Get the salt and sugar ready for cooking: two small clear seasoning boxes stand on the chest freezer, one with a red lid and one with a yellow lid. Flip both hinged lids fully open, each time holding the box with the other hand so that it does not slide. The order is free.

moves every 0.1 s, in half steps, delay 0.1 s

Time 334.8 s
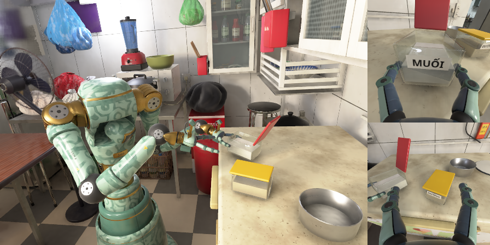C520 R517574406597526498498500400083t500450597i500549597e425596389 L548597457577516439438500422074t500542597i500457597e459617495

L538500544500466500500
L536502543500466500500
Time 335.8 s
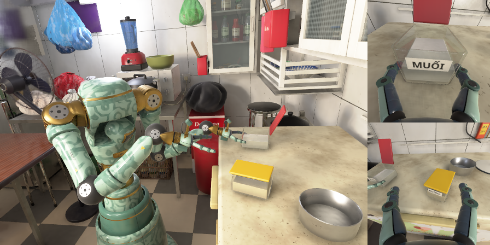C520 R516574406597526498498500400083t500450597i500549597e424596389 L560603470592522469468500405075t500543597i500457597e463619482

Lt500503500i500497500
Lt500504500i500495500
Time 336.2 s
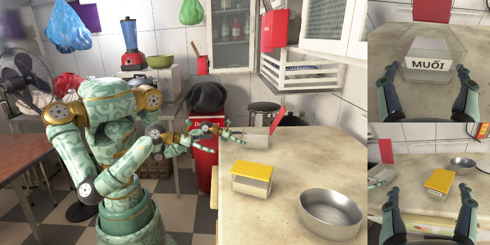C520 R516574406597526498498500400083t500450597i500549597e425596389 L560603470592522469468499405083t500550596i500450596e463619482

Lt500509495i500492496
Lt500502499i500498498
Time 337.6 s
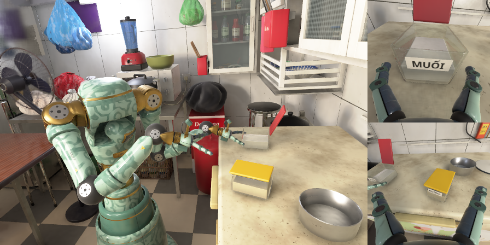C520 R516574406597526498498500400083t500429581i500570583e425596389 L560603470592522469468499405083t500558591i500443591e463619482

Rt500499499
hold
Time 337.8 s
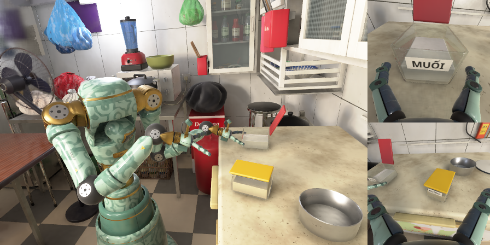C520 R516574406597526498498500400083t500427579i500573580e425596389 L560603470592522469468499405083t500558591i500443591e463619482

R503512501499508498500t500512510i500488510 L487492505502502499500
R508536506499522498500i500488510 L463484510502506499500
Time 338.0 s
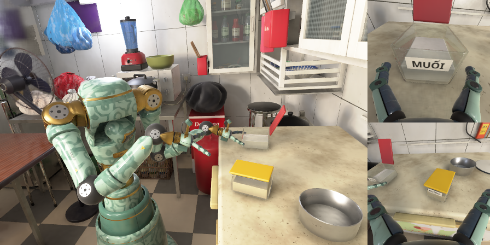C520 R517576406597525494494500400083t500432584i500568585e425597390 L558602470592522468467500406083t500558591i500443591e462619483

R513552508499532498500i500489509e507536557 L453474510500510500500
R514558510499536498500t500505504i500492505e507534563 L455462505501516502500
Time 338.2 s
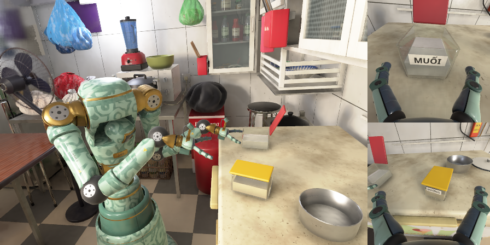C520 R519581407596525485485500401083t500438588i500563589e425601397 L554600471591522465464500407083t500558591i500443591e459619486

R515558507499536496500t500504503i500498501 L465450495501524502500
R515558507499536496500t500504503i500497502 L473442488500530500500
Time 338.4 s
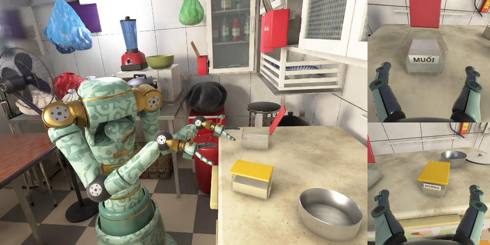C520 R520587407593524472472500404083t500440590i500559591e426605404 L550595470588523458457500410083t500558591i500443591e459618491

R513556508499534498500t500502501 L477438482500534500500
R513550508499530498500 L479436482502534499500
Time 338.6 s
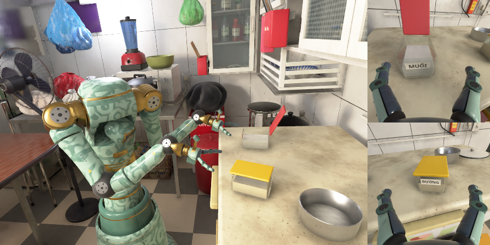C520 R522593408589523461460500409083t500442592i500559591e427607412 L548589468582523447446500416083t500558591i500443591e463616497

R508536506499524498500 L483440476502534499500e556480540
R503520503499514498500 L488450470501534502500e558480529
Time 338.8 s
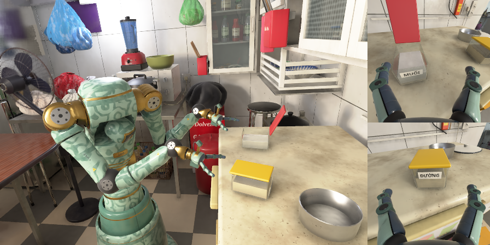C520 R523598408585523453451500413083t500442591i500558592e428608417 L546582466575524438436501423083t500558591i500443591e468614502

R500508500 L497464461501536502500e557480519
R498502501 L507480453500536500500e556482508
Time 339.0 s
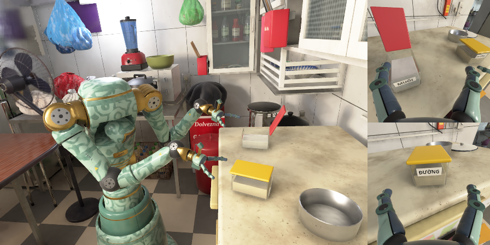C520 R524599408584522451450500414083t500442591i500558592e428608418 L546578462565525429426500432083t500558591i500443591e474612504

L516496442500534500500
L524508435500534500500
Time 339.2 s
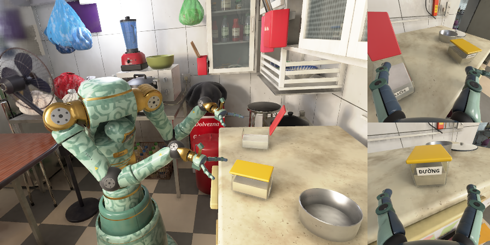C520 R524599408584522451450500414083t500442591i500558592e428608418 L548578453553525419416500445083t500558591i500443591e480610504

L527516430500534500500
L529518429502534499500
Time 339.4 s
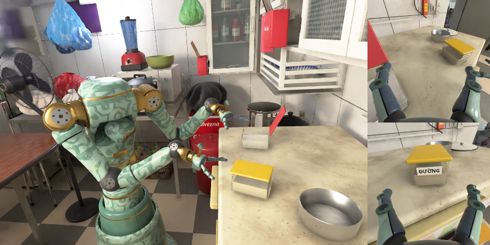C520 R524599408584522451450500414083t500442591i500558592e428608418 L551580448545525414411500454083t500558591i500443591e486609503

L527516432502532499500
L526516434501530502500
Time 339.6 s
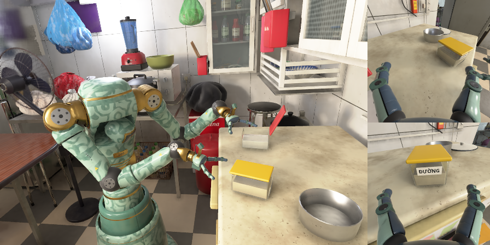C520 R524599408584522451450500414083t500442591i500558592e428608418 L554582440534526410406500465083t500558591i500443591e492606501

L519512451501524502500
L507504478
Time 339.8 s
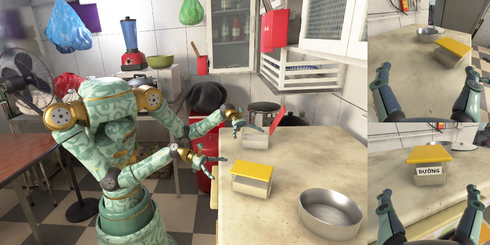C520 R524599408584522451450500414083t500442591i500558592e428608418 L557584434524526407403500475083t500558591i500443591e497604498

L499500496
hold
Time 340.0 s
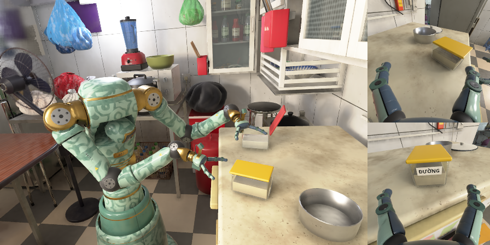C520 R524599408584522451450500414083t500442591i500558592e428608418 L557584433524526407403500475083t500558591i500443591e497604498

hold
R519506483t500503502i500493503e520486489 L489508487e493510486
R542512469t500511505i500480507e534472482 L481520475
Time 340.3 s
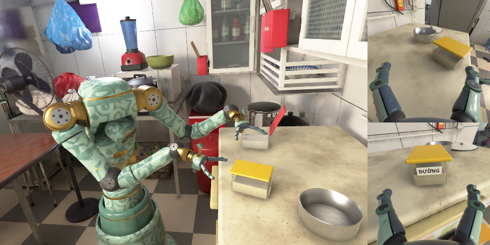C520 R524599408584522451450500414083t500442591i500558592e429607417 L557584433524526407403500475083t500558591i500443591e497605497

R549514464t500505503i500494503 L479526469
R543510471t500503502i500498502 L479526469
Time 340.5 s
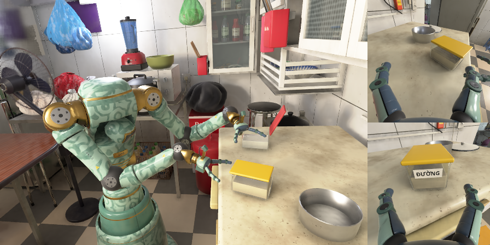C520 R530601404584522451449500414083t500448594i500547596e433604416 L555587430524526407403500475083t500558591i500443591e495607495

R531504479t500500501 L477524470
R519498487t500503501 L478524472
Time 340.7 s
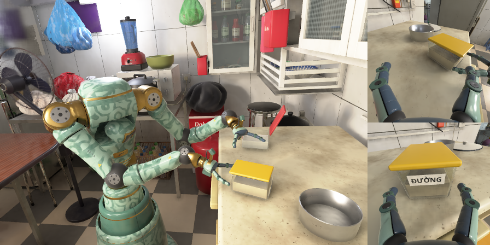C520 R534602401584522451449500414083t500448595i500549597e436601416 L553590427524526407403500475083t500558591i500443591e493608494

R509498495t500504502i500490503 L480524471
R503498497t500502501i500499500 L480522473499498498500
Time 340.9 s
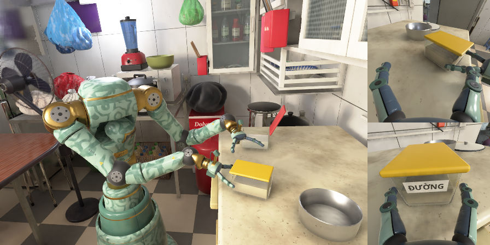C520 R536602400584522451449500414083t500450596i500549597e437600416 L550593423524526407403500475083t500558591i500443591e491610493

R501498497 L486512484
Ri500504498
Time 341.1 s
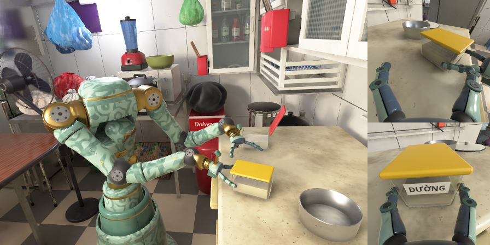C520 R537602400584522451450500414083t500450596i500546598e438599416 L549595421525526407403500474083t500558591i500443591e489611492

Ri500502499
Ri500495500 L498498501
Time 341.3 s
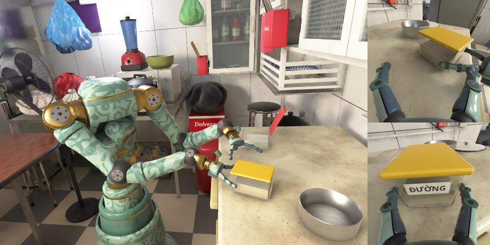C520 R537602400584522451450500414083t500450596i500546597e438599416 L549595420525526407403500474083t500558591i500443591e489611492

hold
Ri500495500
Ri500499500
Rt500517504i500477502
Rt500534503i500454494
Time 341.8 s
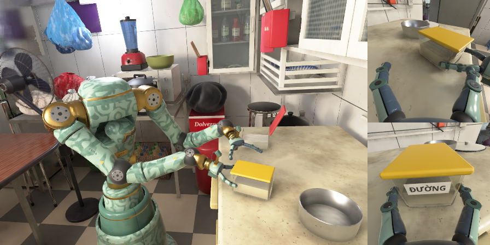C520 R537602400584522451450500414083t500451596i500544597e438599416 L549595420525526407403500474083t500558591i500443591e489611492

Rt500545498i500440481
Ri500440479
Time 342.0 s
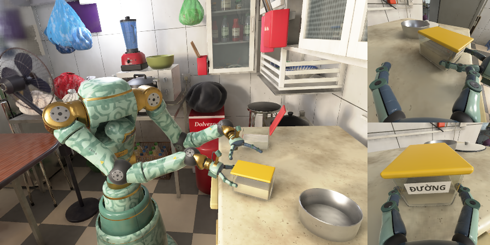C520 R537602400584522451450500414074t500458598i500543597e438599416 L549595420525526407403500474083t500558591i500443591e489611492

Rt500540495i500439477
hold
Ri500440478
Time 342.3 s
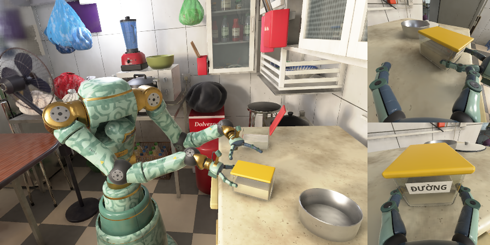C520 R537602400584522451450500414074t500458598i500543597e438599416 L549595420525526407403500474083t500558591i500443591e489611492

L499500496
L507504470
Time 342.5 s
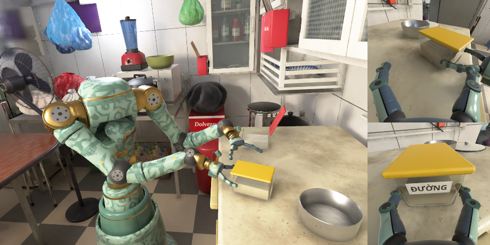C520 R537602399584522451449500414074t500458597i500543597e438599416 L549596420525526407403500474083t500558591i500443591e490611491

L513508445500502500500
L510506450
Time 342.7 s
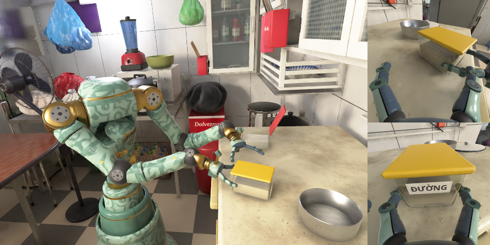C520 R537602400584522451449500414074t500458597i500543597e438599416 L550597414525526407403500474083t500558591i500443591e492610488

L504500469
L500492487
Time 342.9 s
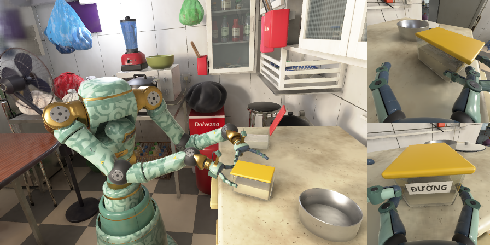C520 R537602399584522451449500414074t500458597i500543597e438599416 L551597410524526407403500475083t500558591i500443591e493610485

L497486499e504500488
L496476501
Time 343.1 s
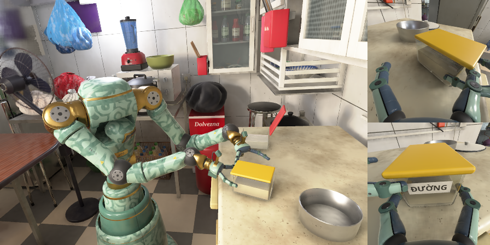C520 R537602400584522451450500414074t500458597i500543597e438599416 L551596410524526407403500475083t500558591i500443591e493610484

L499466498
L512456492
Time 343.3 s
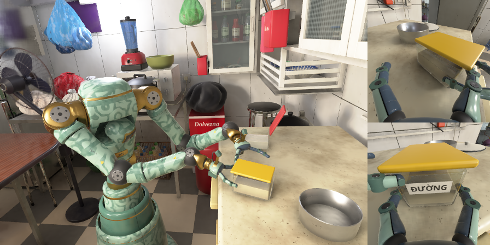C520 R537602400584522451449500414074t500458597i500543597e438600416 L552592410524526407403500475083t500558591i500443591e495609484

L525450485
L537438477
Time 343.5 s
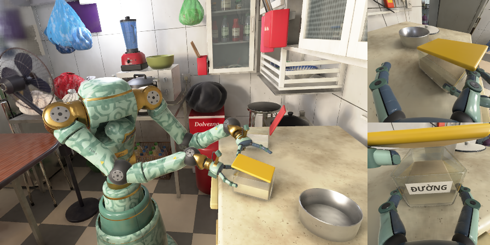C520 R537602400584522451450500414074t500458597i500543597e438600416 L555586408524526407403500475083t500558591i500443591e499607482

L547430471
L560434465e558444446
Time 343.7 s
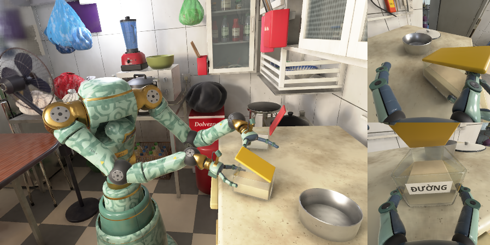C520 R537602400584522451449500414074t500458597i500543597e438600416 L561579404524526407403500475083t500558591i500443591e505602478

L571448459e553438438
L574468456e546436438
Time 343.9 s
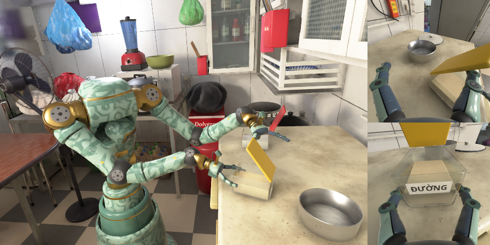C520 R537602400584522451449500414074t500458597i500543597e438599416 L567575401524526407403500475083t500558591i500443591e511595471

L572486457e537436441
L558500465
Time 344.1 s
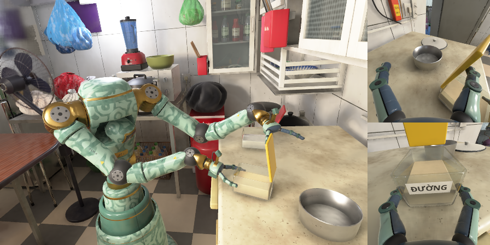C520 R537602399584522451449500414074t500458597i500543597e438600416 L577573395524526406403500475083t500558591i500443591e515588465

L542506475
L526508483
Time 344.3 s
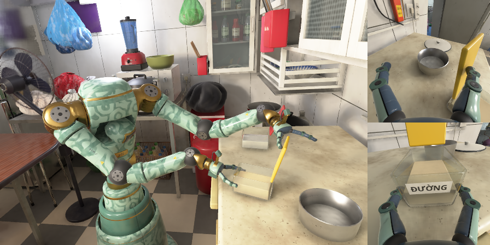C520 R537602400584522451449500414074t500458597i500543597e438600416 L582575393524526406403500475083t500558591i500443591e517584461

L513504489
L503502497
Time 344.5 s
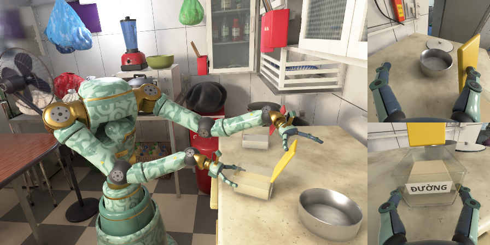C520 R537602400584522451449500414074t500458597i500543597e438600416 L583575392524526406403500475083t500561590i500443591e518581460

hold
Lt500496502
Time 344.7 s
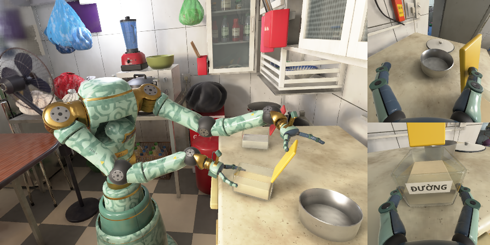C520 R537602399584522451449500414074t500458597i500543597e438599416 L583575392524526406403500475083t500561590i500443591e518581460

hold
Rt500529499i500450489 L498498507t500495503
Rt500510502i500482502 L500492544t500495503
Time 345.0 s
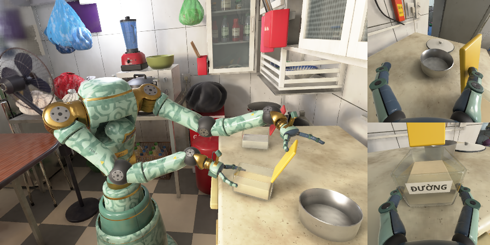C520 R537602399584522451449500414074t500458597i500543597e438599416 L583575392524526406403500475083t500560590i500443591e518581460

R496500501t500499500i500501500 L504488579t500494503
Rt500497500i500503500 L502490561t500497502
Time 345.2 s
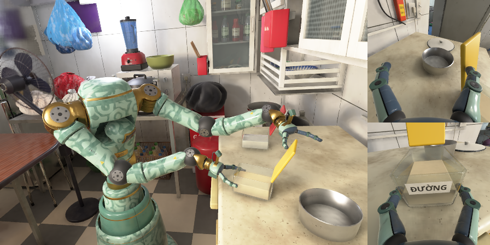C520 R537602400584522451450500414079t500456597i500545596e438600416 L584574402525526407403500475083t500555592i500443591e518583466

Rt500496500i500504500 L497492522t500501499
Rt500486494i500513495 Lt500503499
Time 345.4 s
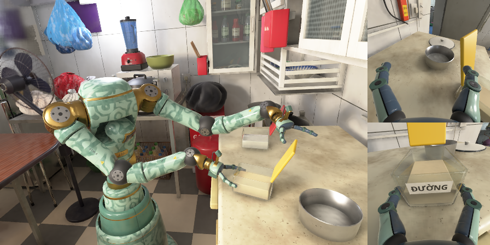C520 R537603400584522451450500414083t500454597i500547596e438600416 L584574403524526407403500475083t500555593i500443591e519584467

Rt500485492i500513494
Rt500490494i500508496 L496498501
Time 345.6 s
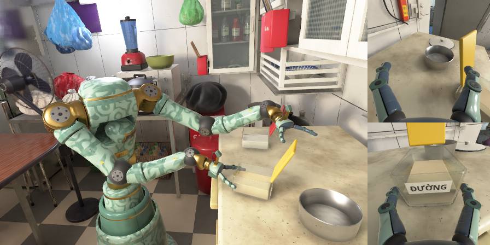C520 R537603399584522451450500414083t500442591i500557592e438600416 L584574403524526407403500475083t500558592i500443591e519584468

Rt500497498
Rt500501501
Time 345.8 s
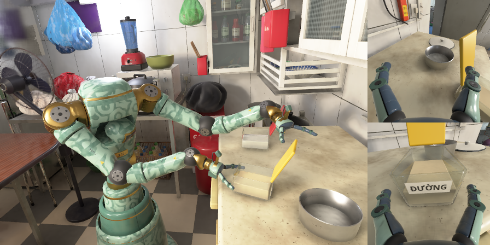C520 R537603400584522451450500414083t500441590i500558592e438600416 L584574403524526407403500475083t500558592i500443591e519584468

R496496501 L495496504
R480492509501500502500 L477488525
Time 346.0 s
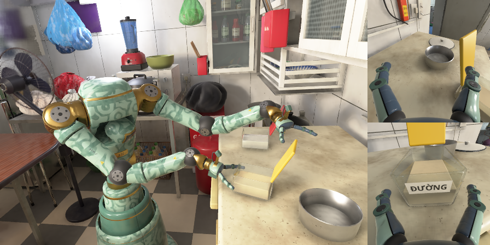C520 R537602400584522451450500414083t500441591i500558592e438600416 L584574403524526407403500475083t500558592i500443591e519584468

R458488521 L455478553e483536544
R445478529501500504500 L442472571e479540556
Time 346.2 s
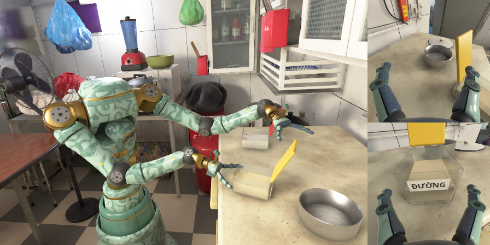C520 R532601403584524451450500414083t500442591i500558592e435602416 L578571411525526407403500475083t500558592i500443591e517588473

R443470530504500507500 L440472573e478532560
R445462531505500509500 L440472571e480526558
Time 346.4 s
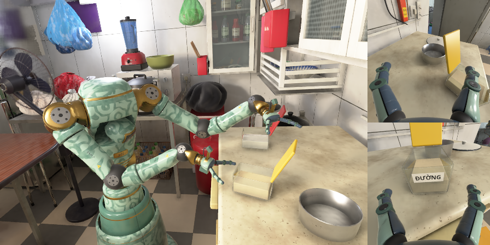C520 R527598405583526451450500414083t500442591i500558592e431605416 L573569417525526407403500475083t500558592i500443591e514592480

R447458531506500511500 L442472571e478522554
R446454529506500513500 L443472568500498500500e478518548
